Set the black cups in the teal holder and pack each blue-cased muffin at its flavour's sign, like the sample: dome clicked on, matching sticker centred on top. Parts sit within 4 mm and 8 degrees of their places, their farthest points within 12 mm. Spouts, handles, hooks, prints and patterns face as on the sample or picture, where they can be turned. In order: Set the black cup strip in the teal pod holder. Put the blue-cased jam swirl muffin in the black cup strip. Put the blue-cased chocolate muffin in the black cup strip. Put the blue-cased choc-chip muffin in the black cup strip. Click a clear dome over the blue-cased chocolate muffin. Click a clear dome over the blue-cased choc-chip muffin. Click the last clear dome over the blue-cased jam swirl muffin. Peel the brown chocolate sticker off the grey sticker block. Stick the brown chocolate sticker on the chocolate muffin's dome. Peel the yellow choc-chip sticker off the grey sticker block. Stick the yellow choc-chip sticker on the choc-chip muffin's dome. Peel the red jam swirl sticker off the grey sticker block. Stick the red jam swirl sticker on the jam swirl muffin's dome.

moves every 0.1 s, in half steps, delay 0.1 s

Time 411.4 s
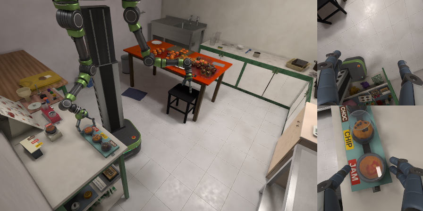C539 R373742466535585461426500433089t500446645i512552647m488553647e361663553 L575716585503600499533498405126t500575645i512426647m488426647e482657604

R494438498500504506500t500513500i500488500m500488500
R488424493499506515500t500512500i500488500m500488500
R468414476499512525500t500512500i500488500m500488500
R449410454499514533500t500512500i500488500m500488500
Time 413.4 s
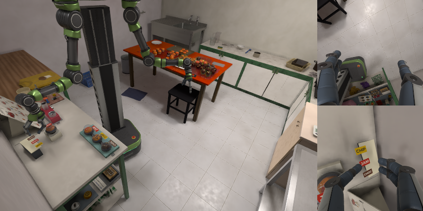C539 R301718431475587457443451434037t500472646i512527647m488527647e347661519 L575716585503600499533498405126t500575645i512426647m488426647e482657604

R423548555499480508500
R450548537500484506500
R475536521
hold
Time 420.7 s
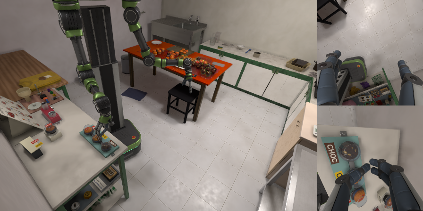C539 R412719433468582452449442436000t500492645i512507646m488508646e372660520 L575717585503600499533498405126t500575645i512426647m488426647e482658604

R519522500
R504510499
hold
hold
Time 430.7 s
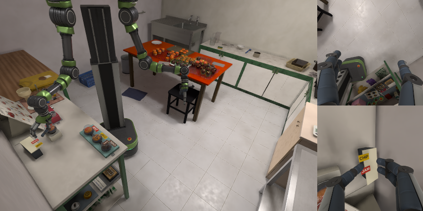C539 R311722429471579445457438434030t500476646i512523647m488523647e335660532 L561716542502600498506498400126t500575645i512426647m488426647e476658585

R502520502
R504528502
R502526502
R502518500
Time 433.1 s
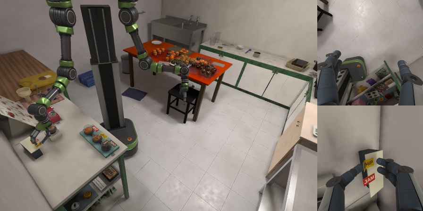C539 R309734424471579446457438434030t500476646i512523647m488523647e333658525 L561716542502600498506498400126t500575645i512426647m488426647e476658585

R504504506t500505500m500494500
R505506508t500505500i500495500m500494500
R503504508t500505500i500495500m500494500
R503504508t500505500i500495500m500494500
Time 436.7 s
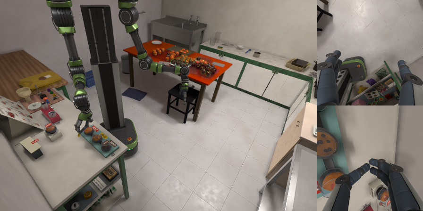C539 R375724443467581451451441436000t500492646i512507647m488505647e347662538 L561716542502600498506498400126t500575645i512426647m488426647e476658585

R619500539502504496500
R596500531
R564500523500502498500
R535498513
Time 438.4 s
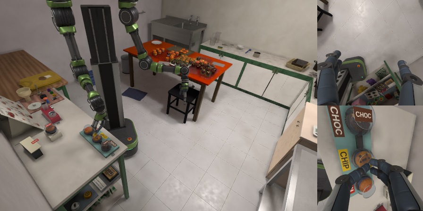C539 R397730450473587459449451430000t500492646i512507647m488505647e356659533 L561717542502600498506498400126t500575645i512426647m488426647e476658585

R492506495536500471500
R492504495537500469500
R492504495537500469500
R492502495534500471500
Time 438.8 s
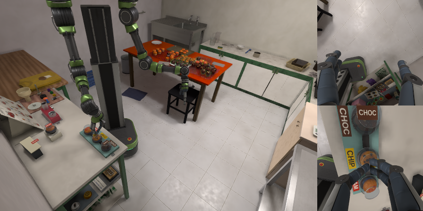C539 R397732450487597477443474422000t500492646i512507647m488505647e355657526 L561717542502600498506498400126t500575645i512426647m488426647e476658585

R494502496532500474500
R494500498526500478500
R496500498517500485500
R496502500511500491500
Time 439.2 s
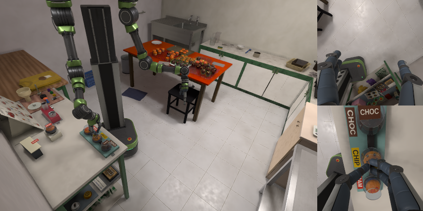C539 R396733450501600494441495420000t500492646i512507647m488505647e355654518 L561717542502600498506498400126t500575645i512426647m488426647e476658585

hold
R498504502
R498508502
R498510502
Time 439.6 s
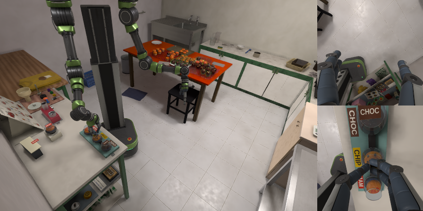C539 R396733449504600497441500420000t500492645i512507647m488505647e355652515 L561716542502600498506498400126t500575645i512426647m488426647e476658585

R498510502
hold
hold
hold
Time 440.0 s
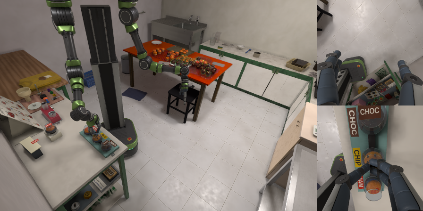C539 R396733449504600497441500420000t500492645i512507647m488505646e355652514 L561716542502600498506498400126t500575645i512426647m488426647e476657585

R498500500
hold
hold
hold
R498500502
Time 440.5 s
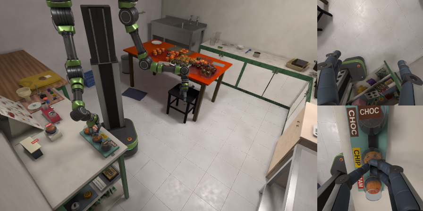C539 R396733449504600497441500420000t500492645i512507647m488505647e355652514 L561717542502600498506498400126t500575645i512426647m488426647e476658585

hold
hold
hold
R498498502t500503499i500496498
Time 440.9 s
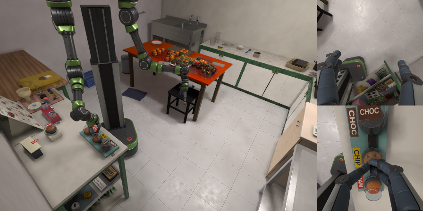C539 R396733449504600497441500420000t500492645i512507647m488505647e355652514 L561716542502600498506498400126t500575645i512426647m488426647e476658585

hold
hold
hold
Rt500503499i500497499m500497499
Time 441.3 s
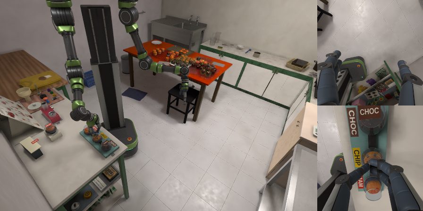C539 R396733449504600497441500420000t500492646i512507646m488505647e355652514 L561717542502600498506498400126t500575645i512426647m488426647e476658585

Rt500501500i500499500m500499500
Rt500499500i500501500m500501500
Rt500498500i500502500m500502500
Rt500497500i500504500m500504500
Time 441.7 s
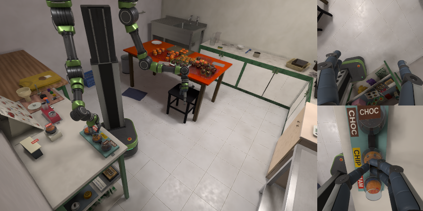C539 R396733449504600497441500420000t500491646i512507647m488506647e355652515 L561716542502600498506498400126t500575645i512426647m488426647e476658585

Rt500495500i500505500m500505500
Rt500488500i500511500m500512500
Rt500483499i500513500m500515500
Rt500484499m500512500
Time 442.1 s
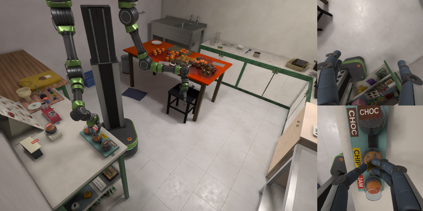C539 R396733449504600497441500420014t500483646i512514647m488513647e355652515 L561717542502600498506498400126t500575645i512426647m488426647e476658585

Rt500487499
Rt500499500
Rt500504500
hold
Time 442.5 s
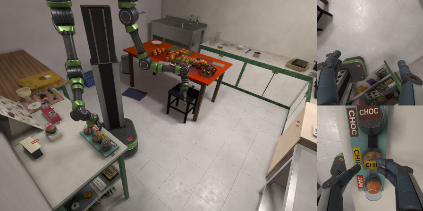C539 R396733449504600497441500420035t500471645i512523647m488523647e355652515 L561716542502600498506498400126t500575645i512426647m488426647e476658585

hold
Rt500502501
hold
Rt500501500
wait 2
R494488500t500493500i500507500m500507500
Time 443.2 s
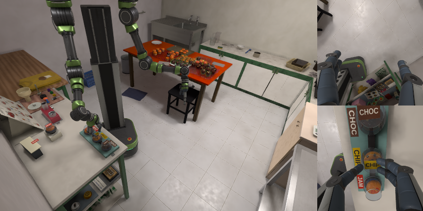C539 R396733449504600497441500420030t500476645i512523647m488523647e355652515 L561717542502600498506498400126t500575645i512426647m488426647e476658585

R486478495498500502500t500490500i500509500m500510500
R461470481494500504500
R433468463492498505500i500505500
R404474450489498507500
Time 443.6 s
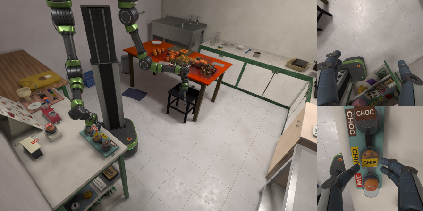C539 R394730448503600495441498420047t500467645i512531647m488531647e354653515 L561717542502600498506498400126t500575645i512426647m488426647e476658585

R386480443487498509500
R376488444487498509500
R370492446485498511500
R367494454485498511500
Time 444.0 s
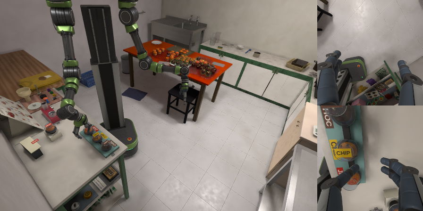C539 R376727439499599489442490419049t500466645i512532647m488533647e349653514 L561716542502600498506498400126t500575645i512426647m488426647e476658585

R365496459485498511500
R362496465485498511500
R362498471485498511500
R359498477487496511500
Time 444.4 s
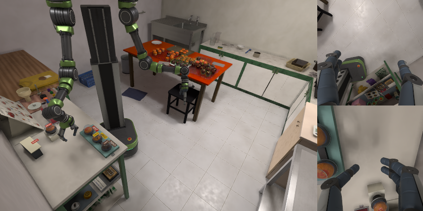C539 R355727431493598481444481420049t500466645i512532647m488533647e343653513 L561716542502600498506498400126t500575645i512426647m488426647e476658585

R359500483487496511500
R358500489487498511500
R358500497485498511500
R359498503485498511500
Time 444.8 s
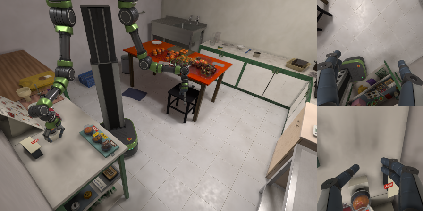C539 R333727428488596474446472420049t500466645i512532647m488533647e337653513 L561716542502600498506498400126t500575645i512426647m488426647e476658585

R359498509485498511500
R365498514485498511500
R374498516487498509500
R398500518489498507500
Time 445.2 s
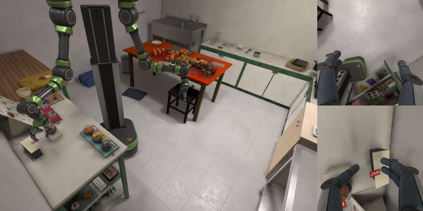C539 R311727429484593466449463423049t500466645i512532647m488533647e331654517 L561716542502600498506498400126t500575645i512426647m488426647e476658585

R425500516
R455500511496500504500
hold
hold
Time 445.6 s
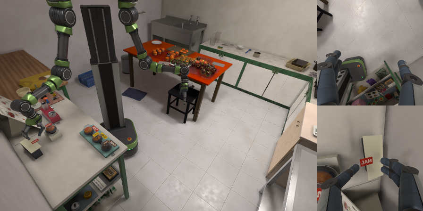C539 R299727431482591462451459424049t500466645i512532647m488533647e327655519 L561716542502600498506498400126t500575645i512426647m488426647e476658585

R496498502
hold
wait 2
R498516500
R498534500
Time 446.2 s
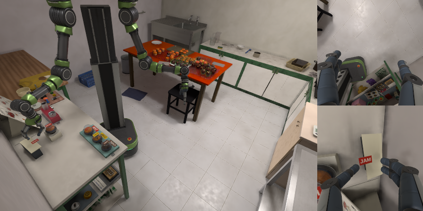C539 R298727431481591462451458424049t500466645i512532647m488533647e327655520 L561716542502600498506498400126t500575645i512426647m488426647e476658585

R498552498
R498558498
R494546494
R491526489
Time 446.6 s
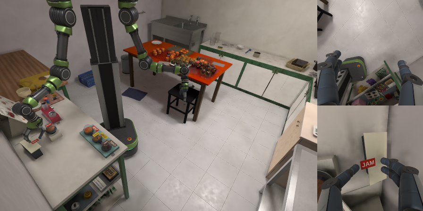C539 R298735430481591462451458424049t500466645i512532647m488533647e326654518 L561716542502600498506498400126t500575645i512426647m488426647e476658585

R491502487
R493488491
R494478496
R496474498
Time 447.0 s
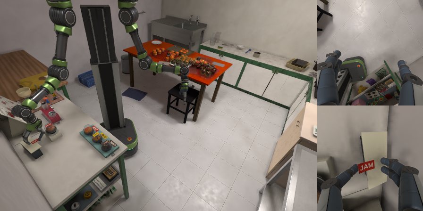C539 R297736428481591462451458424049t500466645i512532647m488533647e325652514 L561716542502600498506498400126t500575645i512426647m488426647e476658585

hold
hold
hold
hold
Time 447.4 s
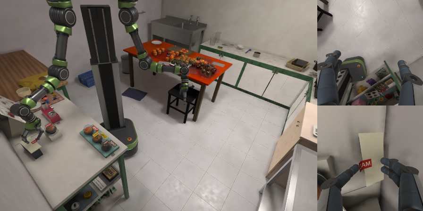C539 R296733428481591462451458424049t500466645i512532647m488533647e325653515 L561716542502600498506498400126t500575645i512426647m488426647e476658585

R502500504t500504500i500495500m500495500
R504500506t500505500m500494500
R505502510i500495500
R503502510t500505500i500495500m500494500
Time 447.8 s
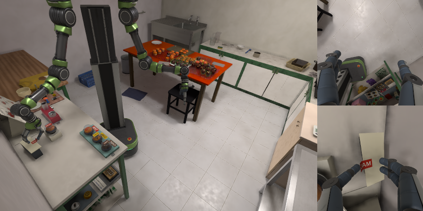C539 R297733428481591462451458424042t500469645i512528647m488529647e325653515 L561716542502600498506498400126t500575645i512426647m488426647e476658585

R503502510t500505500i500495500m500494500
R503504510t500505500i500495500m500494500
R503504508t500505500i500495500m500494500
R505504508t500505500i500495500m500494500
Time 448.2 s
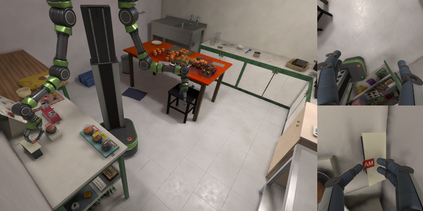C539 R298734430481591462451458424031t500475645i512523647m488522647e326654516 L561716542502600498506498400126t500575645i512426647m488426647e476658585

R503502508t500505500i500495500m500494500
R503502508t500505500i500495500m500494500
R503502508t500505500i500495500m500494500
R503502508t500505500i500495500m500494500
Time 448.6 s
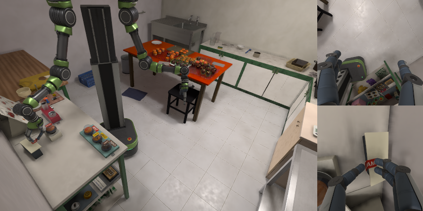C539 R298734431481591462451458424019t500480645i512518647m488516647e326654518 L561716542502600498506498400126t500575645i512426647m488426647e476658585

R503502508t500505500i500495500m500494500
R503502508t500505500i500495500m500494500
Rt500505500i500494500m500494500
Rt500505500i500494500m500494500
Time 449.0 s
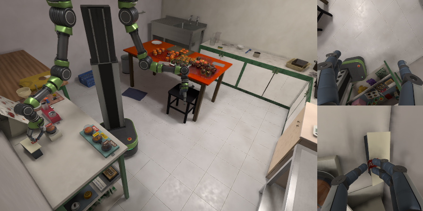C539 R299735432481591462451458424008t500486646i512512647m488509647e327655519 L561716542502600498506498400126t500575645i512426647m488426647e476658585

Rt500505500i500494500m500496499
Rt500505500i500495500
Rt500505500
Rt500503499i500498499m500496499
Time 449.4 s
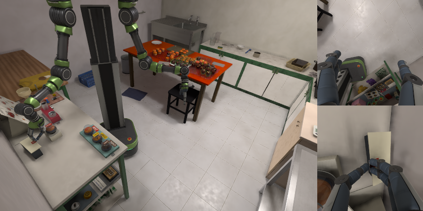C539 R299735432481591462451458424000t500490646i512507647m488506647e327655519 L561716542502600498506498400126t500575645i512426647m488426647e476658585

Rt500502498i500497498m500494498
hold
R498496500m500496498
R496488498t500503499i500498499
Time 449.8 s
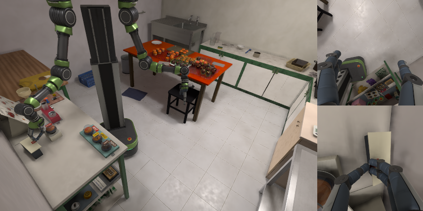C539 R299735432481591462451458424000t500490645i512506646m488504647e327655519 L561716542502600498506498400126t500575645i512426647m488426647e476658585

R494480496i500499499m500498499
R494472494
R493468491
R493464489
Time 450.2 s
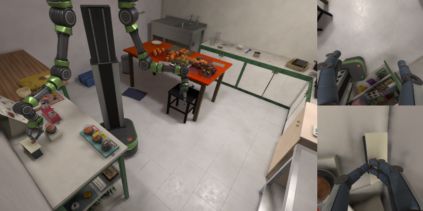C539 R298732431481591462451458424000t500490645i512506646m488504647e327655519 L561716542502600498506498400126t500575645i512426647m488426647e476658585

R500460494
R514456501498500502500
R543456511496502502500
R576458524494504504500
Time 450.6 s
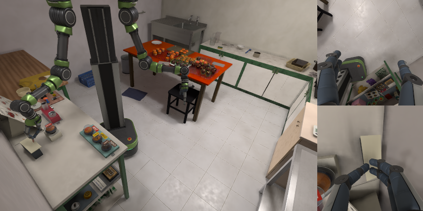C539 R299726430481590462451458424000t500491645i512507646m488504647e327655519 L561716542502600498506498400126t500575645i512426647m488426647e476658585

R608462534494504504500
R627470544494504504500
R636478551494504504500
R640486557494506504500
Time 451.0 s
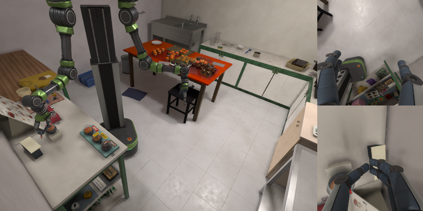C539 R315720435478589459450454427000t500491645i512507646m488504647e333659528 L561716542502600498506498400126t500575645i512426647m488426647e476658585

R638490561494506504500
R635494565494506504500
R633496568494504504500
R631498572494504504500
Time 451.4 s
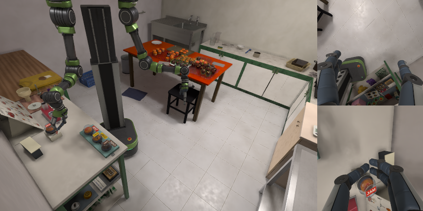C539 R338719444474587457449450430000t500491645i512507646m488504647e339662541 L561716542502600498506498400126t500575645i512426647m488426647e476658585

R631500576492504503500
R628504578492504503500
R622508582494504504500
R616514581494504504500
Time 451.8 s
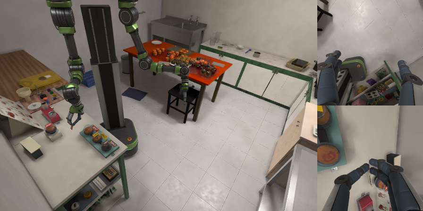C539 R359719456471584454449446433000t500491645i512507646m488504647e341664551 L561717542502600498506498400126t500575645i512426647m488426647e476658585

R597520572496504504500
R574526556496504502500
R545526538
R523518520
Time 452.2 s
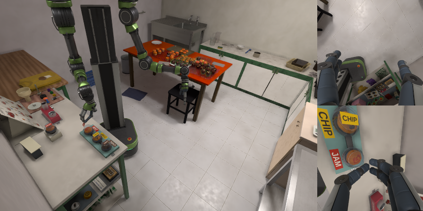C539 R374722466467582453449443436000t500491645i512507646m488504647e340664556 L561717542502600498506498400126t500575645i512426647m488426647e476658585

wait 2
R498500502
hold
R498502502
R498512502500496502500
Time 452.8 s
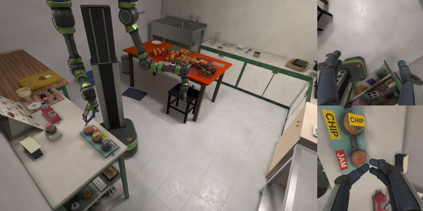C539 R376724468468582453448443436000t500491645i512507646m488504647e339664557 L561716542502600498506498400126t500575645i512426647m488426647e476658585

R498524502502494502500
R496530502504494502500
R496532500508494499500
R496526500515496491500
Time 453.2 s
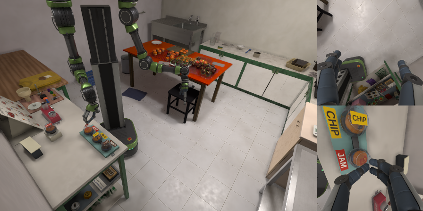C539 R376727468468582453450443435000t500491645i512507646m488504647e340664556 L561717542502600498506498400126t500575645i512426647m488426647e476658585

R496522498521498484500
R494514496528500478500
R492510495532500472500
R492508495536500471500
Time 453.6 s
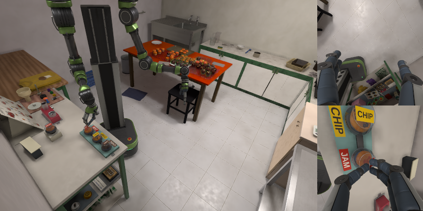C539 R376731468474588461448453429000t500491645i512507646m488504647e341664554 L561717542502600498506498400126t500575645i512426647m488426647e476658585

R492506495537500469500
R492504493537500469500
R492502493536500471500
R494502496532500474500
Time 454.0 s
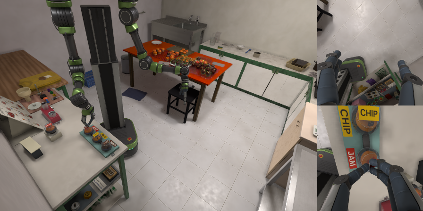C539 R375732467489597479442477422000t500491645i512507646m488504647e343663547 L561717542502600498506498400126t500575645i512426647m488426647e476658585

R494500498526500478500
R496502498517500485500
R496502500511500491500
hold
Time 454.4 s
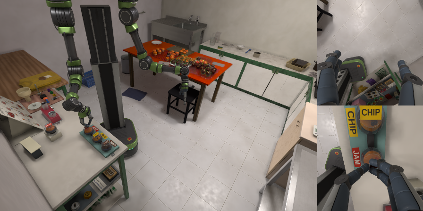C539 R375733467501600493440495420000t500491645i512507646m488504647e344662539 L561716542502600498506498400126t500575645i512426647m488426647e476658585

R498504502
R498508502
R498510502
hold
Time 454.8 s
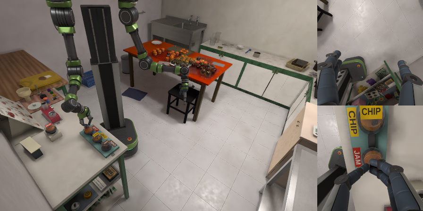C539 R375733467504600497440500420000t500491645i512507646m488504647e344662538 L561717542502600498506498400126t500575645i512426647m488426647e476658585

hold
hold
R498500500
hold
